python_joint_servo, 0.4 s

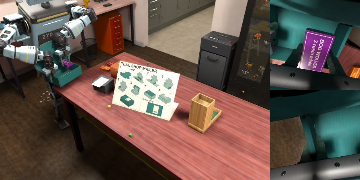R joints 116 48 -115 115 87 -72 -123, 404 -234 62, -14 -2 -99, -16 99 0, 9. L joints 124 -3 -106 94 98 -73 -75, 394 -88 148, 0 1 -100, -17 99 1, 56. Torso joints 417. Base. Camera 1922 -837 1006, -58 57 -58, 72 70 -3
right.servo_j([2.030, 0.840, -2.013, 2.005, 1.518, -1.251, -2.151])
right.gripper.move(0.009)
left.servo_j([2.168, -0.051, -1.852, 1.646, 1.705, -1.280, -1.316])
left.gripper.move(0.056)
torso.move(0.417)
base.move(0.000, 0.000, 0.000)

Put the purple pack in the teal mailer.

right.servo_j([2.030, 0.842, -2.012, 2.005, 1.520, -1.250, -2.154])
right.gripper.move(0.000)
left.servo_j([2.111, -0.072, -1.917, 1.638, 1.645, -1.219, -1.292])
left.gripper.move(0.055)
